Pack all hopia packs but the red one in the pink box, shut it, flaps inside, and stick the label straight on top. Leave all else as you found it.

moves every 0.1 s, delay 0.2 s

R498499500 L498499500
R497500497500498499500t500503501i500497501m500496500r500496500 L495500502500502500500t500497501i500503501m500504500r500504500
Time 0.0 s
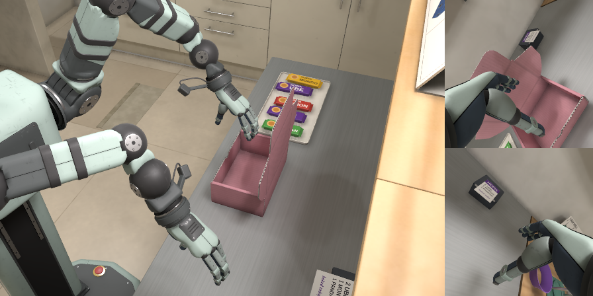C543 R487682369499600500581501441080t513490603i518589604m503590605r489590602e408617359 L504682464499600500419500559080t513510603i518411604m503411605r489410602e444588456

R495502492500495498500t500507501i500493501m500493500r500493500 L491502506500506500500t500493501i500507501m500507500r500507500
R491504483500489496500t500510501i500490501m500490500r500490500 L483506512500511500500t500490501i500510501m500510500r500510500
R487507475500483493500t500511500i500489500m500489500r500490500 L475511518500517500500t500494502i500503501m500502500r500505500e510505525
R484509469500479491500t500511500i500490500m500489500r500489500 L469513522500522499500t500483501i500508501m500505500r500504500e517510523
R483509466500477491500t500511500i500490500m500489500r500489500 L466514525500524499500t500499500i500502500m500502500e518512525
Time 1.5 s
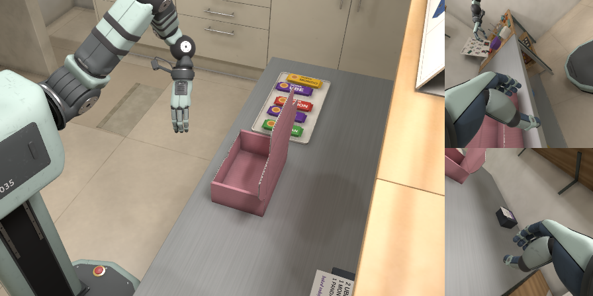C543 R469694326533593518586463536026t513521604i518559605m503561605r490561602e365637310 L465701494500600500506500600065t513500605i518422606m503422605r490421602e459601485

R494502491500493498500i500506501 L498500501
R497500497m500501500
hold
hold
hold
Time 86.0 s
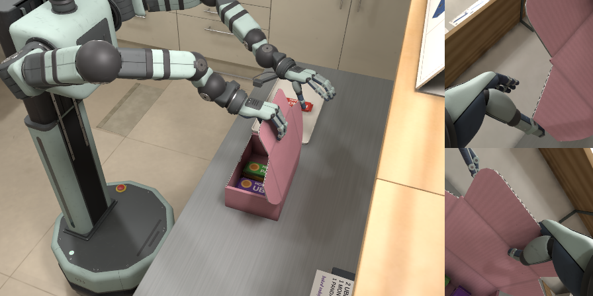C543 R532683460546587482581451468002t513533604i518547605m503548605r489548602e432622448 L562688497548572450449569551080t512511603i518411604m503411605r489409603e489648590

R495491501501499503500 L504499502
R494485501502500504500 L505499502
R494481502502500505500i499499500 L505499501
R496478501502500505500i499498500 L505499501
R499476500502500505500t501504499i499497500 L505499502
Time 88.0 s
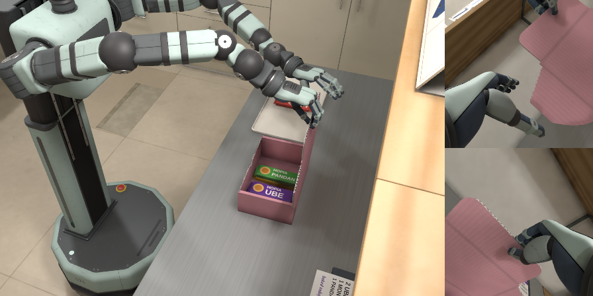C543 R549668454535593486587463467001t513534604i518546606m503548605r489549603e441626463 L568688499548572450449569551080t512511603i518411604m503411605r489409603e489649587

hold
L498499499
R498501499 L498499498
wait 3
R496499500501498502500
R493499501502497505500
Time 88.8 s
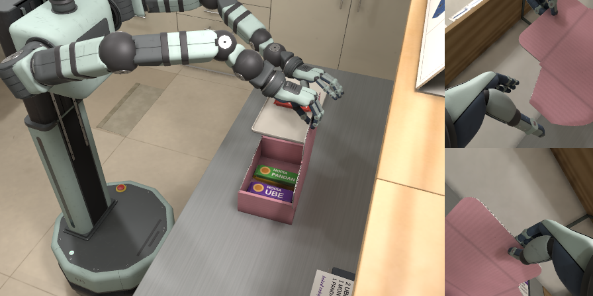C543 R549668454535593486587463467001t513534604i518547606m503548605r489549603e441626463 L568688499548572450449569551080t512511603i518411604m503411605r489409603e489649587

R491501502503498507500
R490505503503500508500
R491510502502500507500
R493516501502500505500
R495519500
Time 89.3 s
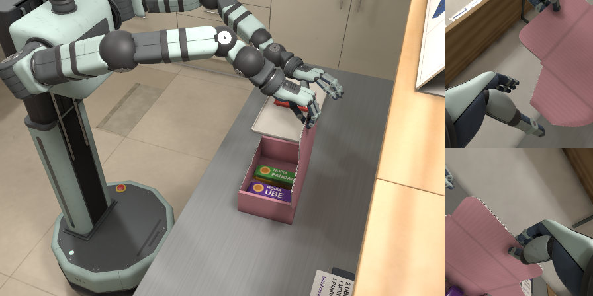C543 R546668455526596491591472468000t513535603i518547606m503548605r489549602e441625465 L568688498548572450449569551080t512511603i518411604m503411605r489409603e489649587

R497519500500500501500
R499517499
R499515499
R499512499
R499508498
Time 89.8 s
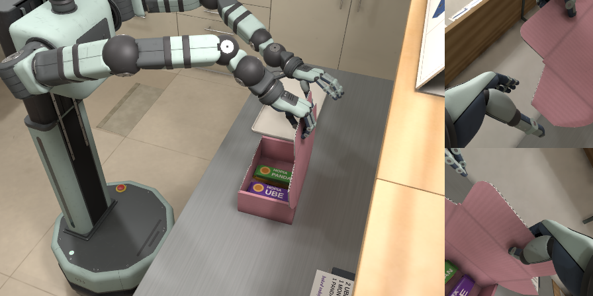C543 R545678455521597492592477467000t513535603i518547606m503548605r489549602e442629464 L568688498548572450449569551080t512511603i518411604m503411605r489409603e489649587

R499504498
hold
hold
hold
R497503499499500497500
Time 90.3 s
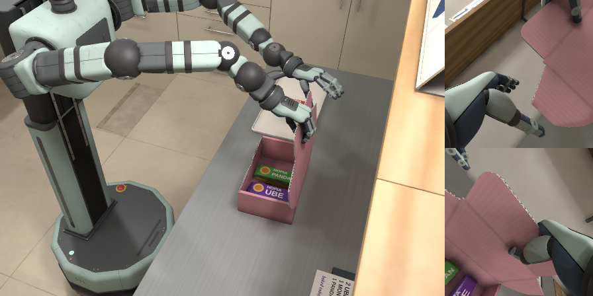C543 R546681455521597492592477467000t513535603i518547606m503548605r489549602e443630464 L567688499548572450449569551080t512511603i518411604m503411605r489409603e489649587

R495502501497500492500e494499480
R494502501496500488500
R494502501495500484500
R495502501494500483500
R495502501494500483500
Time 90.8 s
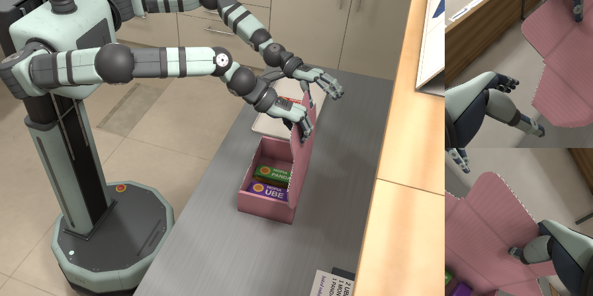C543 R545681456535593487588463469000t513535604i518547606m503548605r489549602e439629457 L567688498548572450449569551080t512511603i518411604m503411605r489409603e489649587

R495503501494500482500
R495503501494500482500
R496502500495500482500i499501499
R497502500494500481500i498503500r501500499
R496502500494500481500i498504500r501499499
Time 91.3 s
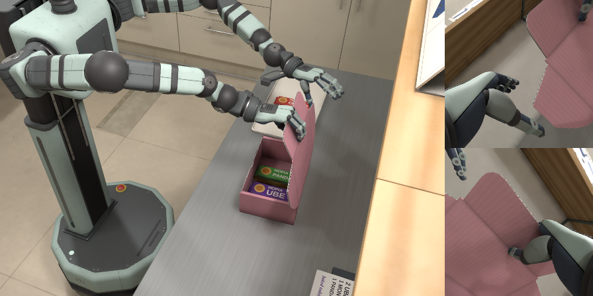C543 R543681456562575478571434475001t513534604i518546606m503548605r489548602e436629449 L568688498548572450449569551080t512511603i518411604m503411605r489409603e489649587

R496501501494500482500
R496500501494500483500i500499500
R497500500495500484500i502496499r500500501
R497501500496500486500
R498501500496500489500
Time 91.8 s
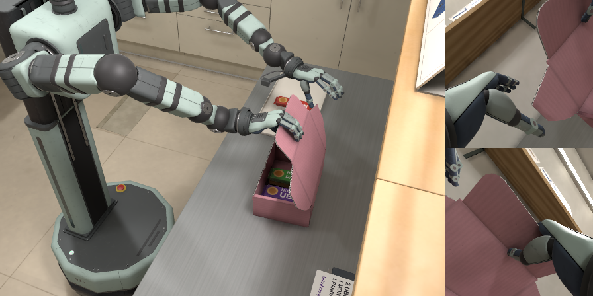C543 R543682456582549471547413484004t513532604i516549606m503548605r490548601e439633452 L568688498548572450449569551080t512511603i518411604m503411605r489409603e489649587

R498499500
R498499500
hold
R498499500500500499500
hold
R500499499501500503500
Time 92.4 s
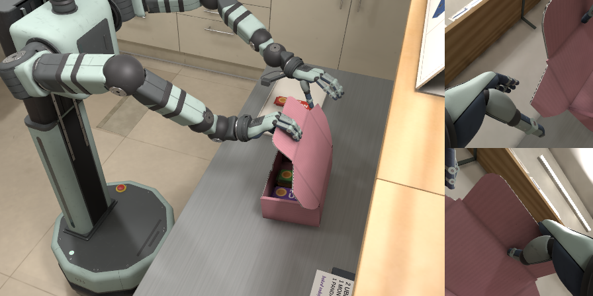C543 R543682456587538469536408487002t513532604i518546605m503548605r490548602e442636457 L568688498548572450449569551080t512511603i518411604m503411605r489409603e489649587

R502500498502499507500
R505500497503499510500
R508500497505500513500
R510500496505500515500i499500501r499500499e496504488
R510500496505500516500i498498500
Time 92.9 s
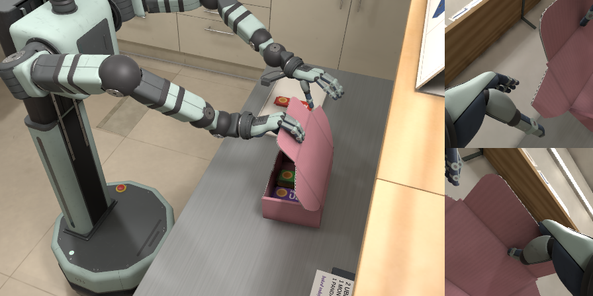C543 R545683456582550472548414484002t513533604i518546605m503548605r490548602e440635454 L568688498548572450449569551080t512511603i518411604m503411605r489409603e489649587

R509500496506500517500i498497500r498501499
R507498496506500517500
R506496497505500516500
R505496497505500515500i501497499r501499501
R506496497504500513500
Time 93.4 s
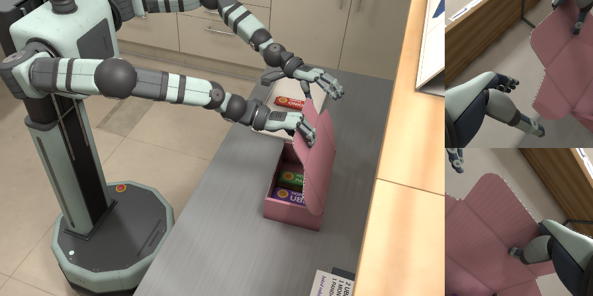C543 R550684454561576479572435475000t513534604i516547606m503548605r488549601e439634451 L568688498548572450449569551080t512511603i518411604m503411605r489409603e489649587

R506496497504500511500
R505497498503500508500
R503498498501500505500
R500499499501500503500
hold
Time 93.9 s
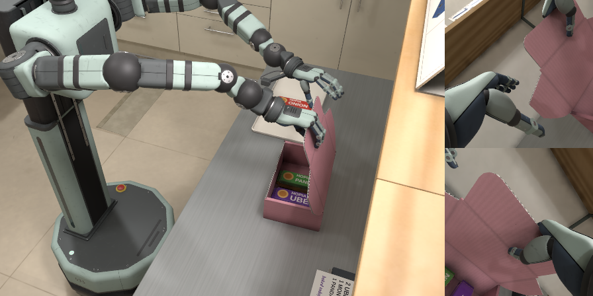C543 R554683453544588485583453471000t514535604i517547606m503548605r489549603e442635458 L568688498548572450449569551080t512511603i518411604m503411605r489409603e489649587

hold
hold
R497500500 L498499500 B501500500
R496500501 L497499502 B502499500
R495500502 L495499503 B504499500
R494499503 L494499503 B506499500
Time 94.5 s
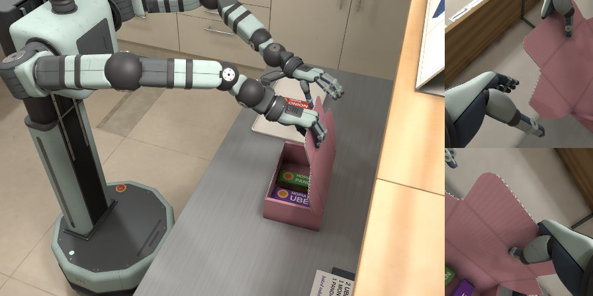C543 R554682453543589485584455471000t514535604i517547606m503548605r489549603e443635459 L568688498548572450449569551080t512511603i518411604m503411605r489409603e490649587

R493499504 L494499504 B507498500
R492500505 L492500505 B508498500
R489500506 L490499505 B510498500
R488500507 L489499507 B511497500
R489500507 L489500507 B512496500
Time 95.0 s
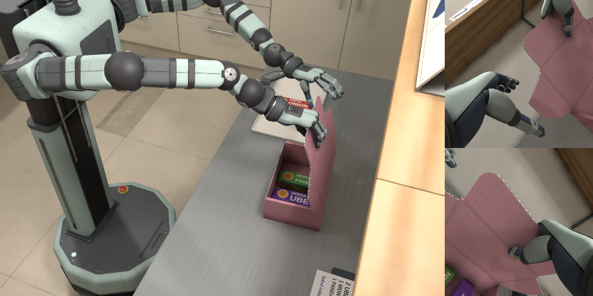C543 R554682453543589485584455471000t514535604i517547606m503548605r489549603e444633455 L567688498548572450449569551080t512511603i518411604m503411605r489409603e492648589

R488499508 L488499507 B513496500
R487499508 L487498508 B514497500
R487500508 L487499509e497503513 B515497500
R487500509 L487500509 B515496500
R487500510 L487500509 B515496500
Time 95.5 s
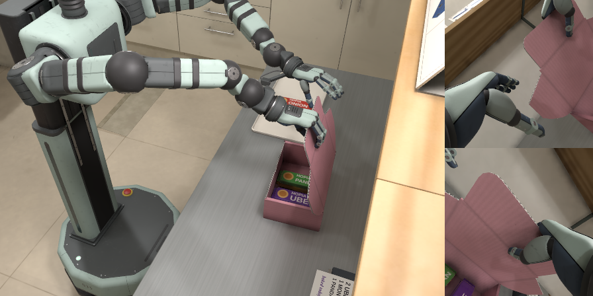C543 R553682453543589485584455471000t513535604i517547606m503548605r489549603e447628448 L567688498548572450449569551080t512511603i518411604m503411605r489409603e496646591

R485500509 L486498509 B516496500
R486500509 L486499509 B516496500
R487500509e498499497 L487500509 B515496500
R486500509 L487499509 B515496499
R486500509 L487499509 B515496500
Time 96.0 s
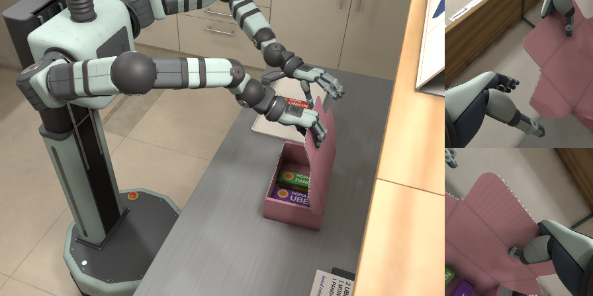C543 R554682453543589485584454471000t513535604i517547606m503548605r489549603e451624441 L568688498548572450449569551080t512511603i518411604m503411605r489409603e501646594

R488500508 L487499507 B514496500
R489500507 L488500507 B513497500
R489500507 L489499507 B512497500
R490500506 L490499507 B511497500
R491500505 L491499505 B510497500
